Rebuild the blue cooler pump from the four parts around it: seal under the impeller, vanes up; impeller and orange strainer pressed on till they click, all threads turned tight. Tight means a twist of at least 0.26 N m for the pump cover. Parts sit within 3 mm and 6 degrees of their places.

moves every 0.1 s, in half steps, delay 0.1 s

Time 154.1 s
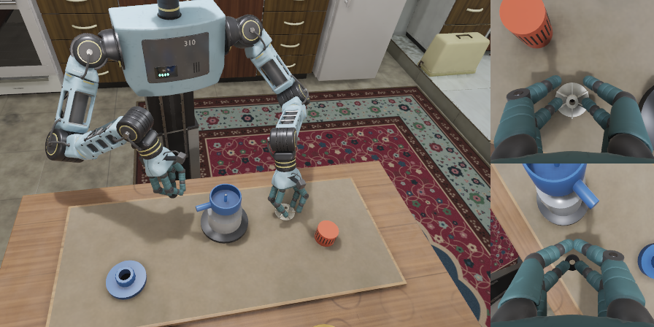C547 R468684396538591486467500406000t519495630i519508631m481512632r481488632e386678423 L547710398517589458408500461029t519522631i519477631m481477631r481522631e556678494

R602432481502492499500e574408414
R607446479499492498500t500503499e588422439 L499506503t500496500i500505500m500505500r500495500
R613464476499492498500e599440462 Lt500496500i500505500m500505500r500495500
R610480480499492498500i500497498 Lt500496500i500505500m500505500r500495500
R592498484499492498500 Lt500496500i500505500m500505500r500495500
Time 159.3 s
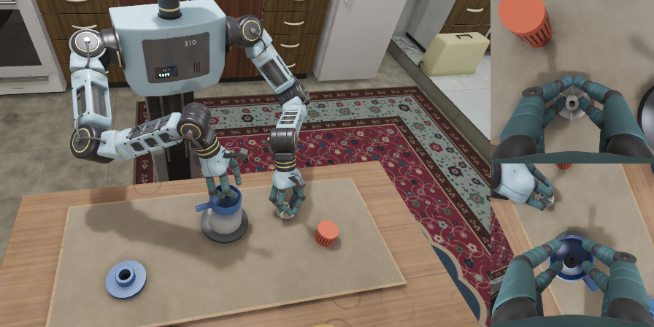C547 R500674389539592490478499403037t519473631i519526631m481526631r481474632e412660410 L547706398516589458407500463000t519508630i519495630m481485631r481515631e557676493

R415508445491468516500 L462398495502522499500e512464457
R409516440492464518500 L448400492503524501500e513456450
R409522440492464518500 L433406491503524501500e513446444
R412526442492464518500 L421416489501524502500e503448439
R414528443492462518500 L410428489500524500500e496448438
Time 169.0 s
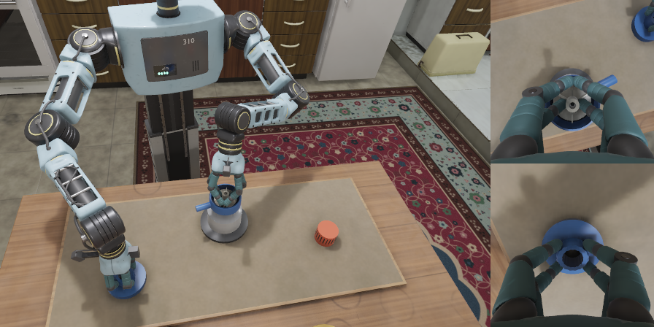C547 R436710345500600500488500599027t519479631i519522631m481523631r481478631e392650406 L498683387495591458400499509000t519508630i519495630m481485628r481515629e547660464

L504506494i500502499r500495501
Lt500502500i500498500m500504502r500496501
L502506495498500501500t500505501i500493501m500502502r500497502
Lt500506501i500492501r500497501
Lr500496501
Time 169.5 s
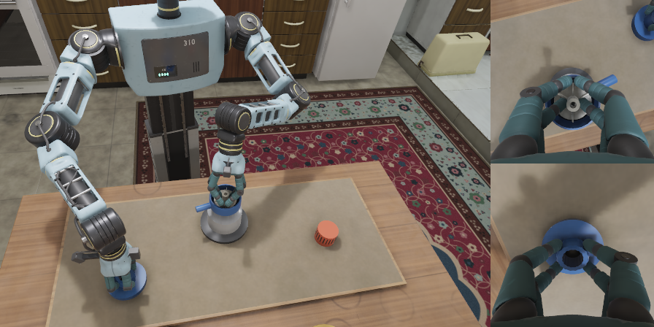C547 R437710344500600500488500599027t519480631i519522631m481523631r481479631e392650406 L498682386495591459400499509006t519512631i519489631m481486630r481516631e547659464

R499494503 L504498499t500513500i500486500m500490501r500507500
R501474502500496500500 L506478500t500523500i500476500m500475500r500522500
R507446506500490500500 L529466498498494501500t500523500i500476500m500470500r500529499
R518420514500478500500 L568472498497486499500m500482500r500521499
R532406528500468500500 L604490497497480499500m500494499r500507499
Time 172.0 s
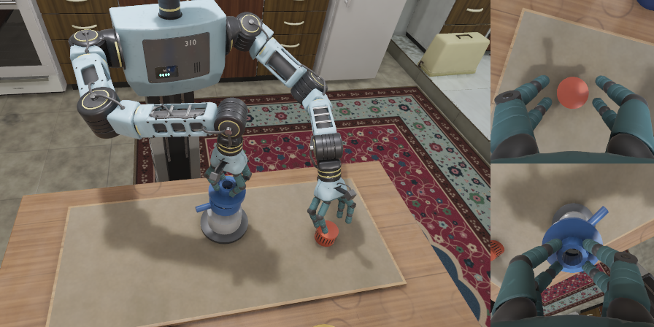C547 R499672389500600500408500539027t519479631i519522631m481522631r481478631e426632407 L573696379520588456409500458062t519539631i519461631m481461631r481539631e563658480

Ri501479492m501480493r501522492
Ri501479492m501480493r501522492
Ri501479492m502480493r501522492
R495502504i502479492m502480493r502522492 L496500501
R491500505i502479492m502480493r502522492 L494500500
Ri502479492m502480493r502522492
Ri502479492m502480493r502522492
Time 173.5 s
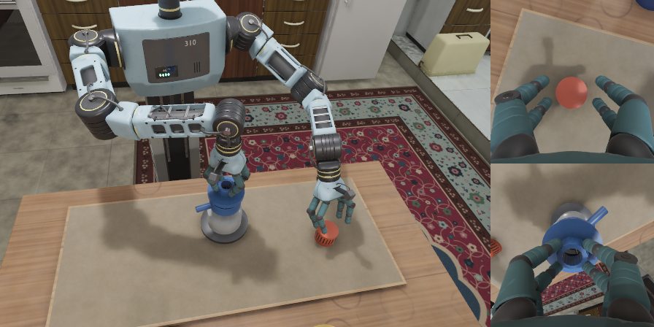C547 R499674390500600500406500534027t519479631i519522631m481522631r481478631e424633407 L573696379520588456409500458062t519539631i519461631m481461631r481539631e563658480

R494522502i502479492m502480493r502522492
R496520501i502479492m502480493r502522492
R497514503i502479492m502480493r502522492
Rt498513496i502478491m502479492r502523491
Rt498515495i502475489m502476491r502526489
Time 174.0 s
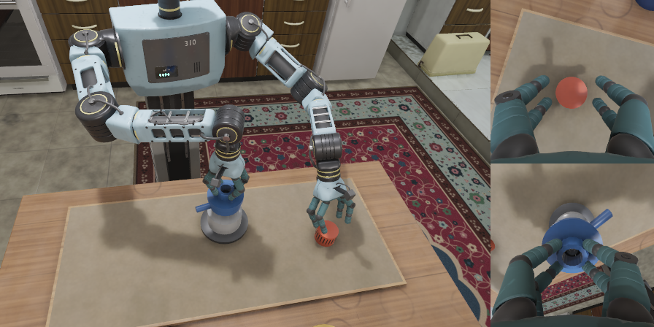C547 R498677390500600500405500531027t519479630i519522631m481522631r481479631e424635407 L573696379520588456409500458062t519539631i519461631m481461631r481539631e563658480

Rt499516494i502472488m502474489r502528487
Rt499517493i502471486m502472488r502529486
R497510503500506500500i502471487m502472488r502529487
R497510503500544500500i502471487m502472488r502529487
R497510503500590500500i502471487m502472488r502529487
R497510503501620502500i502471487m502472488r502529487e503502503
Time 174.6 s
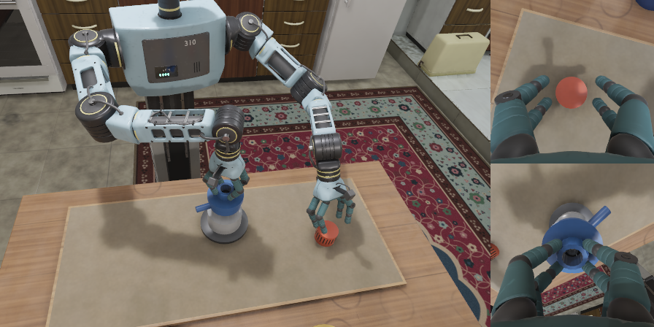C547 R498677390500600500415500553026t519479630i519522631m481522631r481479631e424635407 L573696379520588456409500458062t519539631i519461631m481461631r481539631e563658480

R497510503501630502500i502471487m502472488r502529487e505500502
R497510503501632502500i502471487m502472488r502529487e505502502
R497510503500632500500i502471487m502472488r502529487e503504501
R497510503500632500500i502471487m502472488r502529487
R497510503500632500500i502471487m502472488r502529487
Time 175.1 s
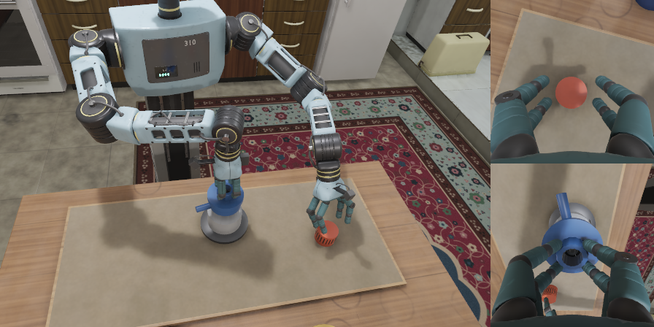C547 R498677390501600500502500600026t519479630i519522631m481522631r481479631e424636407 L573696379520588456409500458062t519539631i519461631m481461631r481539631e563658480

R497510503501632502500i502471487m502472488r502529487
R497510503501632502500i502471487m502472488r502529487
R497510503501632502500t499517494i502471487m502472488r502529487
R497510503500634500500i502471487m503472488r502529487
R497510503500634500500i502471487m503472488r502529487e507504502
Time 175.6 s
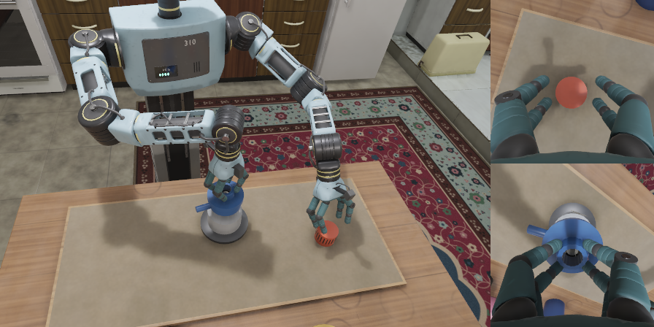C547 R498677390500600500587500550026t519479630i519522631m481522631r481479631e425639408 L573696379520588456409500458062t519539631i519461631m481461631r481539631e563658480

R497510503500632500500i503471487m503472488r503529487e507502502
R497510503502632499500i503471486m503472488r503529486
R497510503502632499500i503471486m503472488r503529486
R497510503502632499500i503471487m503472488r503529487
R499510503501632502500i503471487m503472488r503529487
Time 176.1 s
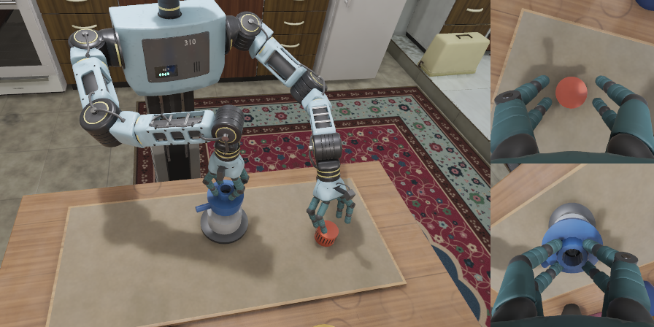C547 R498677390500600500581500442026t519479630i519522631m481522631r481479631e425641408 L573696379520588456409500458062t519539631i519461631m481461631r481539631e563658480

R499508503501634502500i503471487m503472488r503529487e503498503
R496508501500634500500i503471487m503472488r503529487e501488497
R496508501500632500500i503471487m503472488r503529487e497494499
R496510501500632500500i503471487m503472488r503529487e503502501
R496510501500632500500i503471487m503472488r503529487e503504503
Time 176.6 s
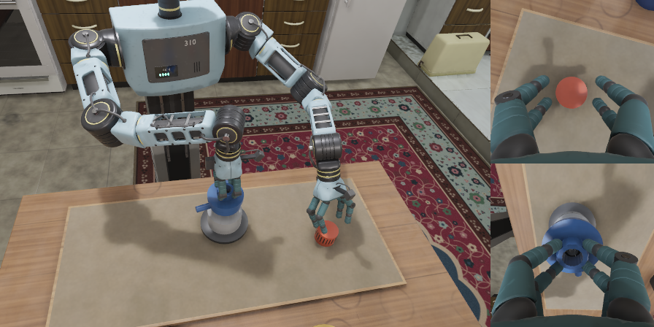C547 R498677390499600500502500400026t519479630i519522631m481522631r481479631e426641408 L573696379520588456409500458062t519539631i519461631m481461631r481539631e563658480

R496508501500632500500i503471487m503472488r503529487e498496501
R496508501500634500500i503471487m503472488r503529487e500494500
R496508501500634500500i503471487m503472488r503529487
R496508501499632498500i503471487m503472488r503529487
R496508501499626498500t499513496i502478491m502479492r502522491
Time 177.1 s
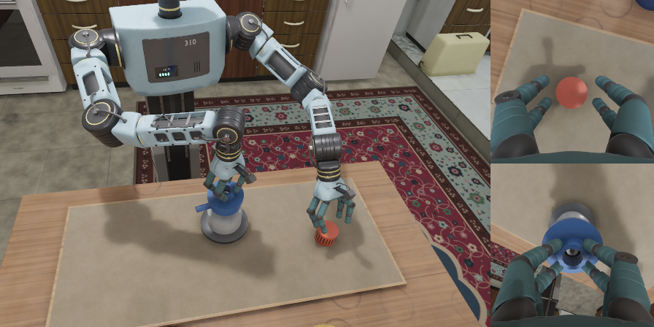C547 R499677390500600500415500448026t519479630i519522631m481522631r481479631e426641408 L573696379520588456409500458062t519539631i519461631m481461631r481539631e563658480

R496508501500600500500t500504499i501492498m501492498r501508498
R496508501500568500500t500499500i500501500m500501500r500499500
R497508503500536500500t500497500i500503500m500503500r500497500
Rt500495500i500505500m500505500r500495500
Rt499494500i500506500m500505500r500494500
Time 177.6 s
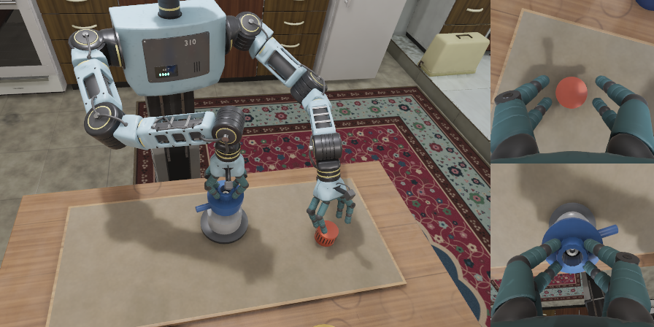C547 R498678390500600500400500495033t520476630i519525630m481525631r481476631e426644409 L573696379520588456409500458062t519539631i519461631m481461631r481539631e563658480

Rt499494500i500506500m500505500r500494500
Rt499498500i500503500m500502500r500497500
R494502502500494500500t500500501i500500501
R496502501500454500500
R496502501500410500500e500480496
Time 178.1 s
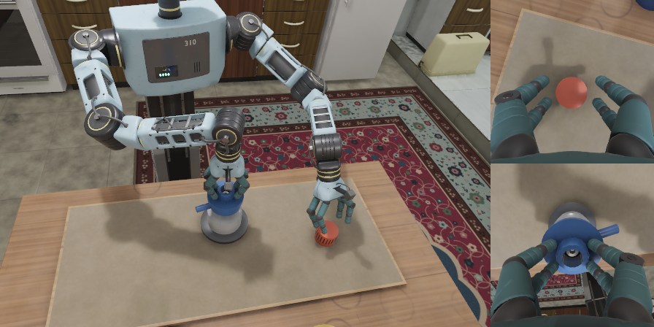C547 R498678390500600500402500479041t519472631i519529631m481529631r481471631e426644409 L573696379520588456409500458062t519539631i519461631m481461631r481539631e563658480

R496500501500382500500
R496500501500372500500
R496500501500370500500
R496502501501370497500
R496502501502370499500e497480497
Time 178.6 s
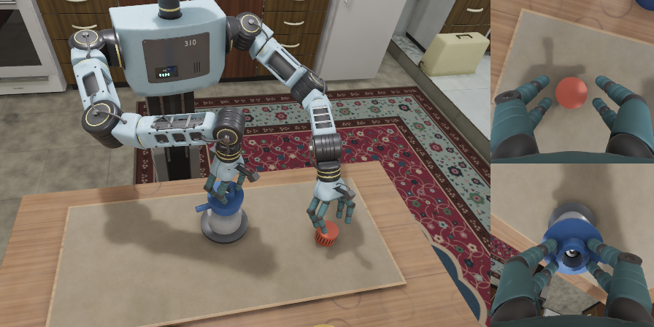C547 R498678390500600500456500410041t519472631i519528631m481529631r481471631e425641408 L573696379520588456409500458062t519539631i519461631m481461631r481539631e563658480

R496502501500368500500
R496500501500368500500
R496500501502368499500
R496502501502370499500
R496502501500370500500
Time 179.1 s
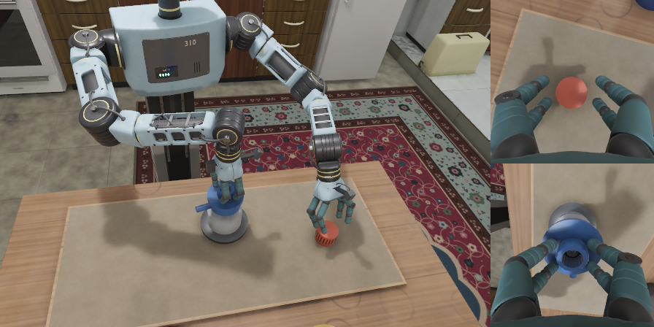C547 R498678390500600500555501417041t519472631i519528631m481529631r481471631e425638407 L573696379520588456409500458062t519539631i519461631m481461631r481539631e563658480

R496502501499370498500e501484497
R496500501500370500500
R496500501500370500500
R497500503500368500500
R497502503500368500500
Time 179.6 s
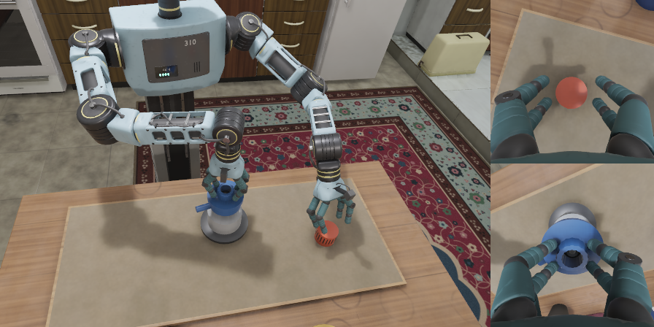C547 R498678390500600500599500515041t519472631i519528631m481529631r481471631e424637407 L573696379520588456409500458062t519539631i519461631m481461631r481539631e563658480

R496502501500368500500
R496502501500370500500e504482499
R496502501500370500500
R496500501500370500500
R497500503500368500500
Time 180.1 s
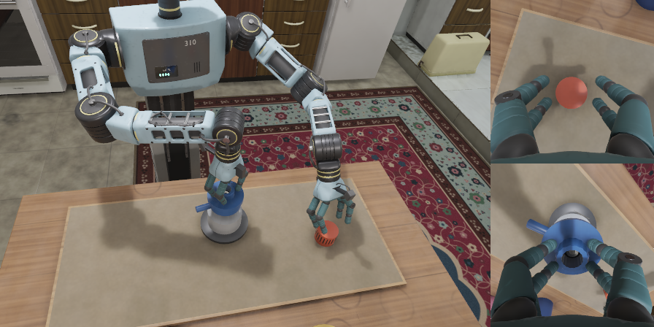C547 R498678390500600500547500588041t519472631i519528631m481529631r481471631e424635407 L573696379520588456409500458062t519539631i519461631m481461631r481539631e563658480

R497500503500370500500
R497502503500370500500
R496502501500370500500
R496502501500368500500e506486500
R496500501500368500500
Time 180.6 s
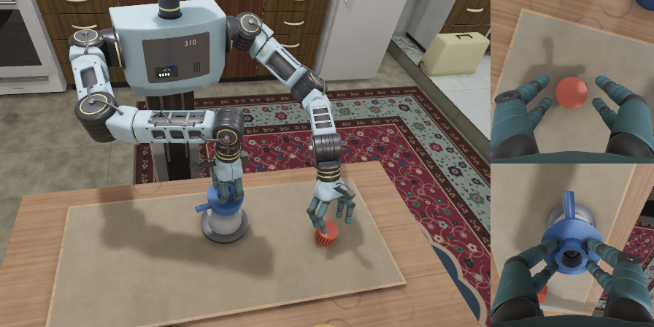C547 R498679390500600500448500585041t519472631i519528631m481529631r481471631e424634407 L573696379520588456409500458062t519539631i519461631m481461631r481539631e563658480

R496500501500374500500t500505500i500494500m500496501r500505501
R496500501500402500500r500505501
R496502501500434500500t500505500i500494500m500495500r500505500
R497502503499466498500t499500500i500494500m500494500r500506500
Rt500499500i500494500m500494500r500502500
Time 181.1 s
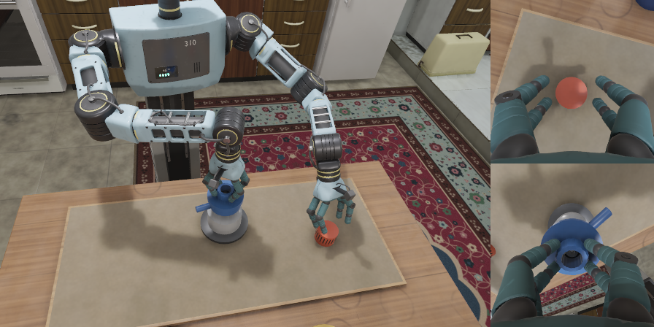C547 R498678390500600500405500532031t519476631i519523632m481524631r481475632e424633407 L573696379520588456409500458062t519539631i519461631m481461631r481539631e563658480

Rt500505499i500493498m500494498r500507498
Rt500513496i500483494m500484494r500518494
R499502503t500520493i500474488m500475489r500529488
R499500503500508500500t500520492i500472486m500472487r500530486
R497500503500546500500r500529487
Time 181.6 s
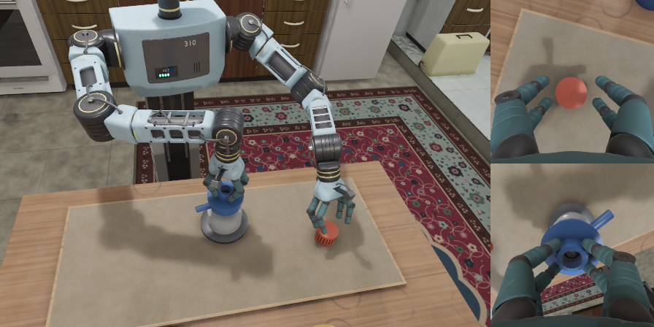C547 R498679390500600500405500532025t520479630i519520631m481522631r481478631e423633406 L573696379520588456409500458062t519539631i519461631m481461631r481539631e563658480

R497500503500590500500t499518493e507496502
R499500503500620500500i500472487
R499500503500628500500
R499500503500630500500e507494502
R499500503500630500500
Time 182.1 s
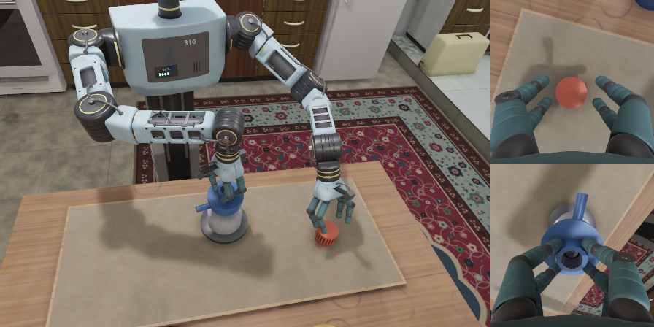C547 R498679390500600500462500592025t520479630i519520631m481522631r481478631e424634407 L573696379520588456409500458062t519539631i519461631m481461631r481539631e563658480

R499500503500632500500
R499500503500632500500
R498500501498632501500
R496500501498630501500
R496500501500630500500e504496500
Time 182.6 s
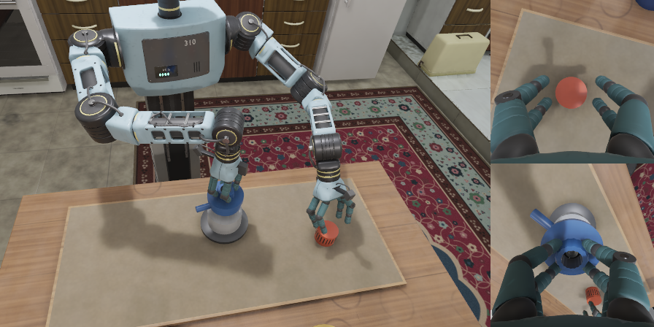C547 R498679390500600500560500580025t520479630i519520631m481522631r481478631e424636407 L573696379520588456409500458062t519539631i519461631m481461631r481539631e563658480

R496500501500630500500
R496500501500632500500
R496500501500632500500
R496500501500632500500
R496500501500630500500
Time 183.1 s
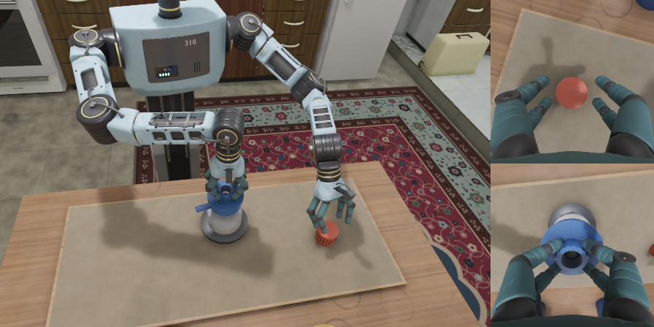C547 R499679390500600500599500489025t520479630i519520631m481522631r481478631e424637407 L573696379520588456409500458062t519539631i519461631m481461631r481539631e563658480

R496500501500630500500e505500502
R496500501500630500500
R494500502500632500500
R494500502500632500500
R495500504500632500500e505504502
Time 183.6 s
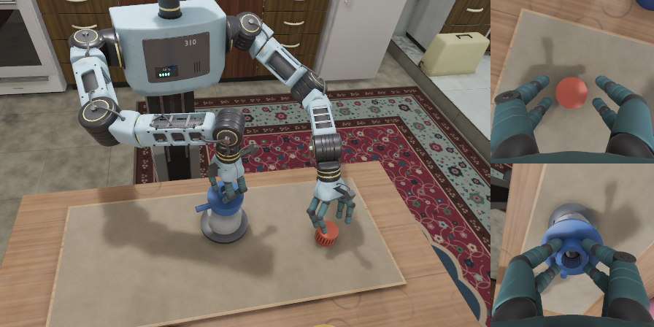C547 R499679390500600500541500409025t520479630i519520631m481522631r481478631e425639408 L573696379520588456409500458062t519539631i519461631m481461631r481539631e563658480

R495500504500630500500
R495500504500630500500
R495500504500630500500e505502502
R495500504500632500500
R497500503500632500500
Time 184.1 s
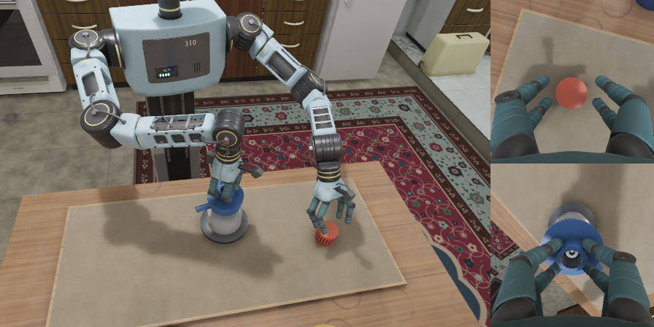C547 R498679390500600500443500418025t520479630i519520631m481522631r481478631e425641408 L573696379520588456409500458062t519539631i519461631m481461631r481539631e563658480

R497500503500630500500
R497500503500624500500t499513496i501478491m501479492r501522491
R497500503498598501500t500504499i500492498m500492498r500508498
R497500503498566501500t500499500i500501500m500501500r500499500e507496502
R497500503500534500500t500497500i500503500m500503500r500497500
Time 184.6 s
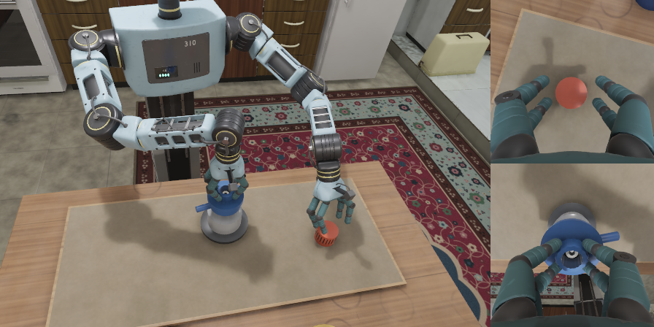C547 R498679390500600500401500489028t520478630i519522631m481523631r481477631e426644409 L573696379520588456409500458062t519539631i519461631m481461631r481539631e563658480

Rt500496500i500504500m500504500r500495500
Rt499494500i500506500m500505500r500495500
Ri500507500
Ri500504500m500502500
R496502501500492500500t499500501i500501500
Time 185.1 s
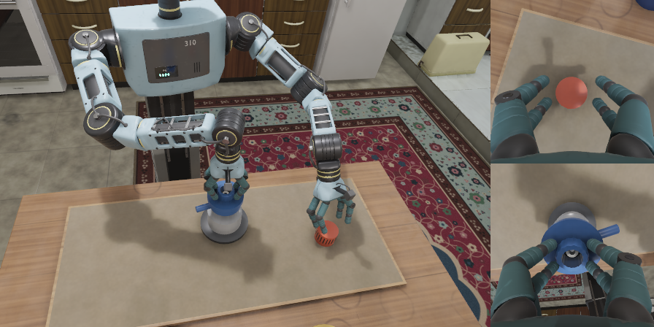C547 R498679390500600501400500495042t519471630i519529631m481528631r481471631e426643409 L573696379520588456409500458062t519539631i519461631m481461631r481539631e563658480

R496502501500454500500
R496502501499412498500
R496500501499382498500
R496500501500372500500e499478496
R497500503500368500500
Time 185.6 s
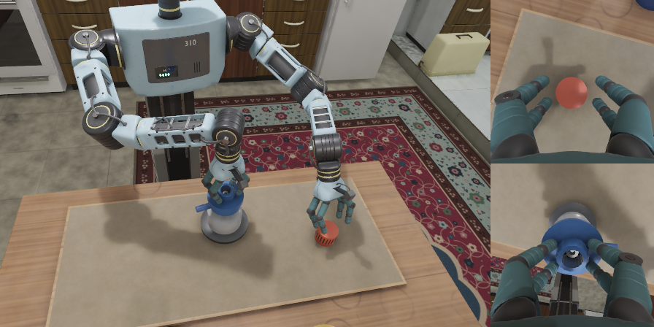C547 R498679390500600500424500435041t518472631i519529631m481528631r481471631e426642408 L573696379520588456409500458062t519539631i519461631m481461631r481539631e563658480

R496502501500368500500
R496500501500370500500
R496502501500370500500
R496502501502370499500
R496500501502368499500e499482498
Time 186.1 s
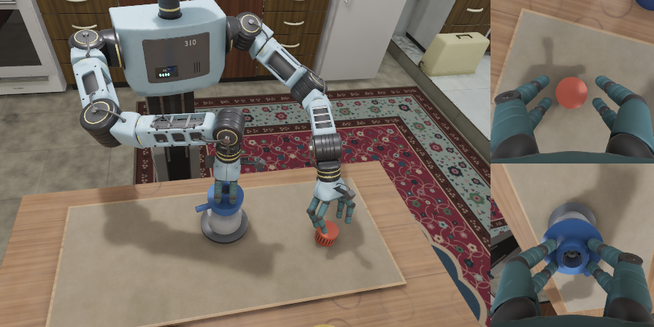C547 R498679390499600500517500401041t518472631i519529631m481528631r481471631e425640408 L573696379520588456409500458062t519539631i519461631m481461631r481539631e563658480

R496500501502368499500
R496500501500370500500
R496502501500370500500
R496502501500370500500
R496502501502368499500e504484499
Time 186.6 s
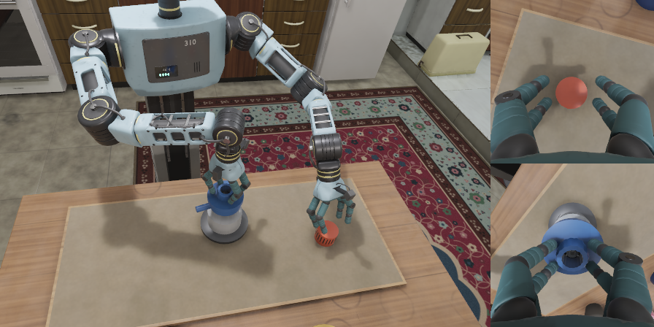C547 R498679390499600500593500464041t518472631i519529631m481528631r481471631e425638407 L573696379520588456409500458062t519539631i519461631m481461631r481539631e563658480

R497500503502368499500
R496500501500370500500
R497502503500370500500
R496500501500370500500
R497500503502368499500e500484500 L497504503
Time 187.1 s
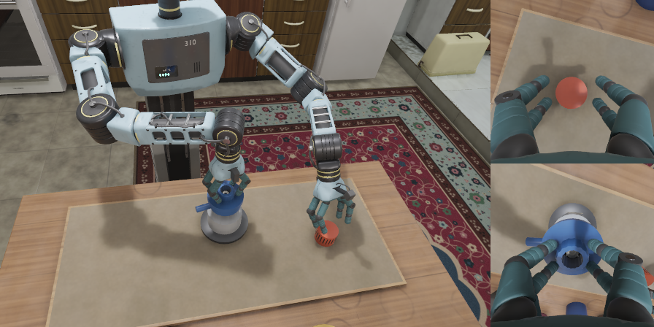C547 R498679390499600500578500562041t518472631i519529631m481528631r481471631e424636407 L573696379520588456409500458062t519539631i519461631m481461631r481539631e563658480

R496500501500368500500 L498516505
R496502501499370498500 L496532506
R496502501500370500500 L496540506
R496502501500370500500 L496540506
R496500501500368500500 L497538503
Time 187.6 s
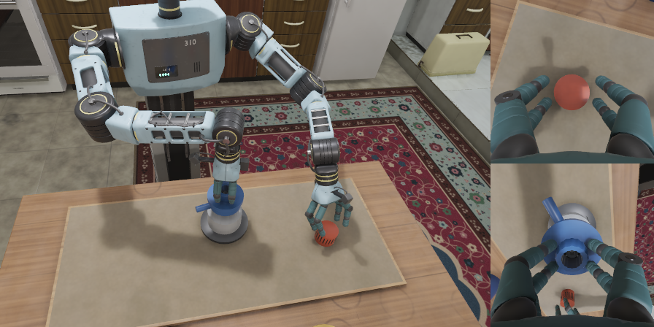C547 R498679390500600500486500599041t518472631i519529631m481528631r481471631e424634407 L573702380520588456409500458062t519539631i519461631m481461631r481539631e562660481

R497500503500368500500 L497538503
R497500503500370500500e504488500 L496536501
R497502503500374500500t500506500i500495500m500495500r500505500 L496532501t500495500i500505500m500505500r500495500
R496502501500402500500 L498522501
R496502501501434497500t500506500i500494500m500495500r500505500 L499510503t500495500m500505500r500495500
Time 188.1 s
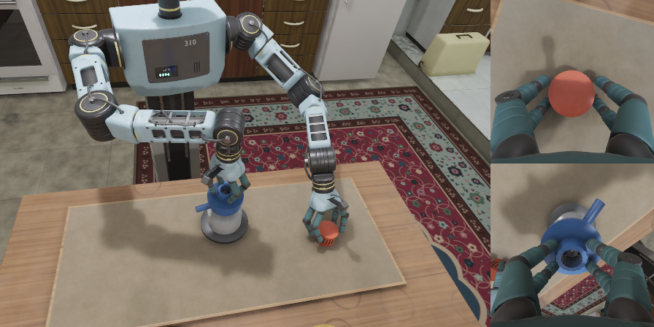C547 R498679390499600500410499544034t518476632i519526631m481525631r481474631e424633407 L573710380520588456409500458056t519536631i519464631m481464631r481536631e561663481

R496500501501466497500t500500499i500494500m500495500r500505500 Lt500495500i500505500m500505500r500495500
R497500503i500494500m500499500r500501500 Lt500495500i500505500m500505500r500495500
Rt500508497i500491497m500490497r500510497 Lt500495500i500505500m500501500r500495500
Rt500522492i500473488m500472488r500529488 Lt500494499i500510498m500510498r500491499
Rt500532485i500458474m500457475r500544474 Lt500481494i500530490m500531490r500471491
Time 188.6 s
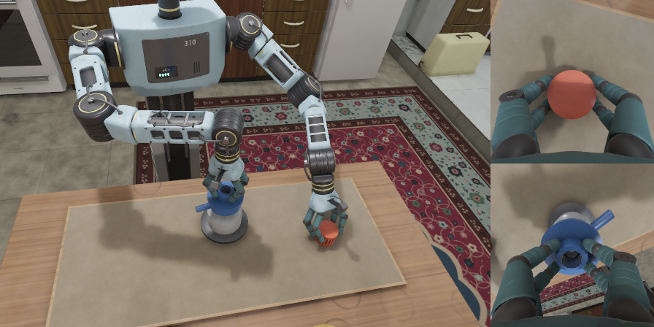C547 R498679390500600501405500530025t519479630i519521631m481522631r481478631e423634406 L573710380520588456409500458046t519531631i519468631m481467631r481532631e561663481

R497500503498508501500t500531484i500457472m500457473r500544473 Lt500469488i500546478m500547478r500455479
R497500503498544501500t499524490i500464480m500464481r500535481 Lt500466485i500549473m500550472r500451473
R497502503500584500500t499522491i500466482m500466483r500533483e503494501 Lt499468486m500550473
R497502503500610500500 Lr500452474
R497504503500618500500t499526488i500462477m500462478r500538478 Lt499469487
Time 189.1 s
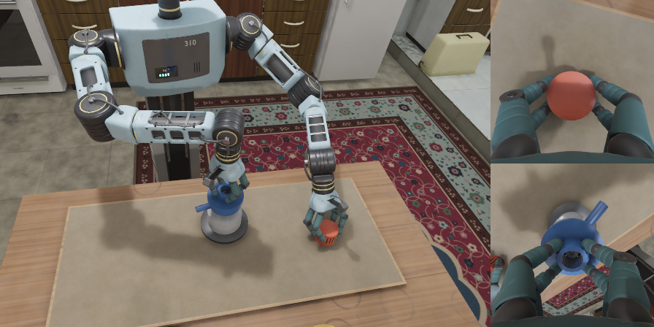C547 R498679390500600500426500567024t520480630i519521631m481521630r481479631e424634407 L573710380520588456409500458042t519528630i519470631m481469631r481530630e561663481

R497504503500620500500t499528486i500458473m500458474r500541474
R497506503500622500500t498531484i500455469m500455470r500544470
R497506503498622501500
R497508503498622501500e507500502
R497508503500622500500e504496500
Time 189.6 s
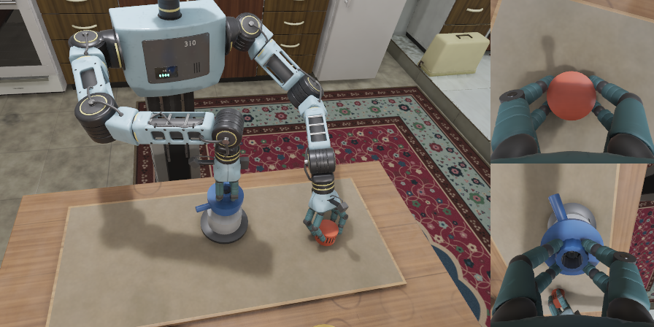C547 R498679390500600500512500599024t520480630i519520631m481521630r481479630e424635407 L573710380520588456409500458042t519528630i519470631m481469631r481530630e561663481

R496510501500622500500
R496510501501622502500
R496512501501622502500
R496512501500622500500
R496514501500622500500
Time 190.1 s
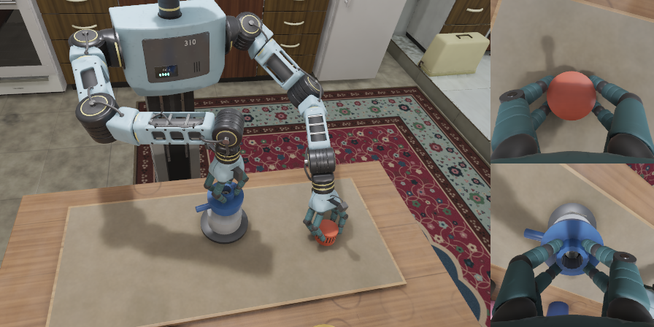C547 R498680390500600500589500546023t519480630i519520631m481521630r481479630e424636407 L573710380520588456409500458042t519528630i519470631m481469631r481530630e561663481

R496514501500622500500
R496516501501618502500e505502502
R496516501501604502500
R496516501503586501500
R496516501502574499500
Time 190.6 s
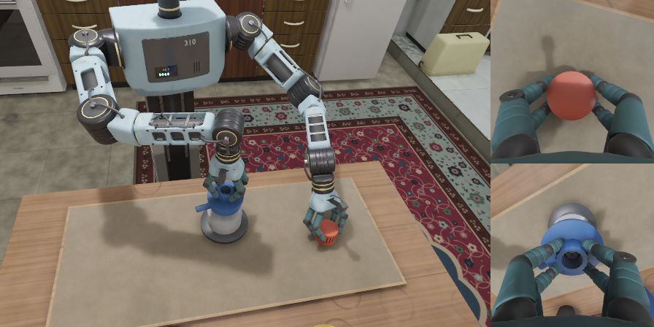C547 R498680390500600500593500463023t519481630i519520631m481521630r481479630e424637407 L573710380520588456409500458042t519528630i519470631m481469631r481530630e561663481

R496516501500568500500
R496516501501554502500
R496516501501538502500
R496516501501528502500
R496516501500524500500
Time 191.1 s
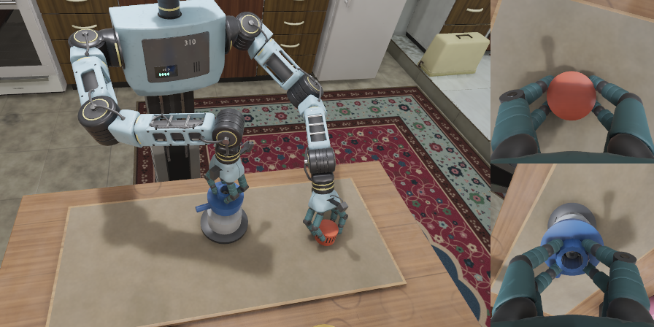C547 R498680390500600499571500430023t519481630i519520631m481521630r481479630e425639407 L573710380520588456409500458042t519528630i519470631m481469631r481530630e561663481

R496516501502524499500
R496516501502522499500
R496516501503522501500
R496516501501522502500
R496516501501522502500
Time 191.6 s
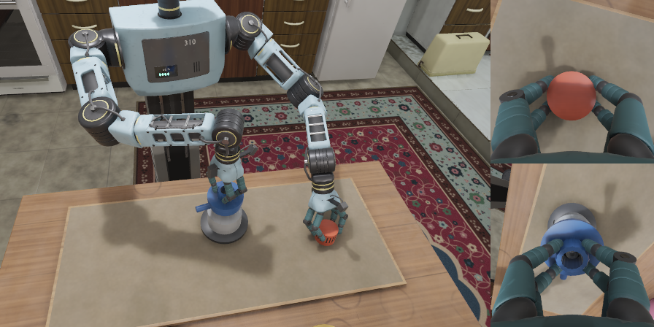C547 R498680390500600500557500418023t519481630i519520631m481521630r481479630e425639408 L573710380520588456409500458042t519528630i519470631m481469631r481530630e561663481

R496516501500524500500
R496516501502524499500
R496516501502526499500
R496516501503538501500
R496516501501554502500e503500501
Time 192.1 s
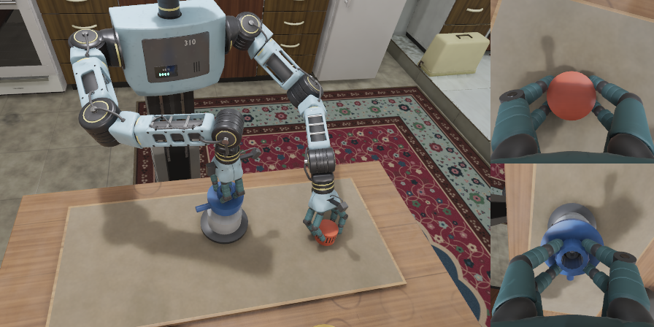C547 R498680390500600500538500407023t519481630i519520631m481521630r481479630e425640408 L572710380520588456409500458042t519528630i519470631m481469631r481530630e561663481

R496516501501566502500e503500501
R496516501500570500500
R496516501500570500500
R496516501502570499500
R496516501502570499500
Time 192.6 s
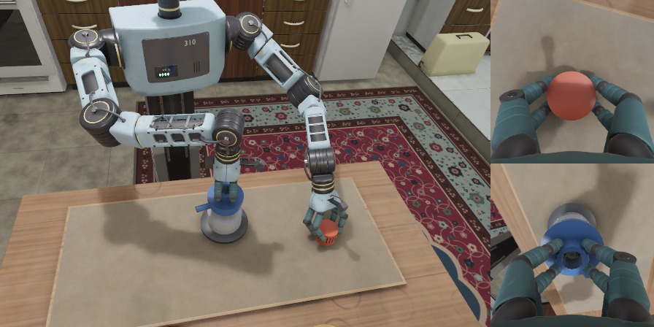C547 R498680390500600499485499401023t519481630i519520631m481521630r481479630e425641408 L573710380520588456409500458042t519528630i519470631m481469631r481530630e561663481

R496516501502570499500
R497516503501570502500
R497516503501570502500 Lt499470488i501548473m501550472r501453474
R497516503500570500500e501504502
R496516501500570500500e498502501
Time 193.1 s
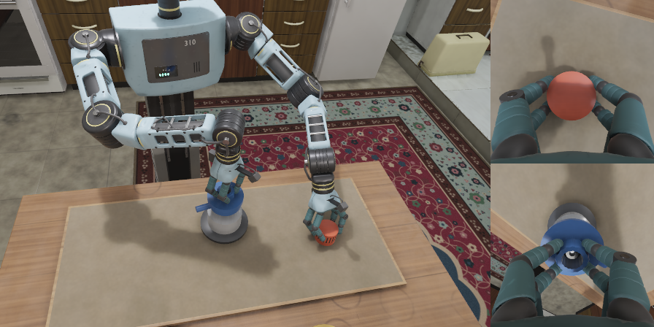C547 R498680390500600500435500424023t519481630i519520631m481521630r481479630e426642408 L573710380520588456409500458042t519528630i519470631m481469631r481530630e561663481

R496516501500570500500
R497518503502570499500
R497518503502570499500
R497516503500566500500 Li501548473m501550472r501453473
R497516503500546500500 Li501548473m501550472r501453473
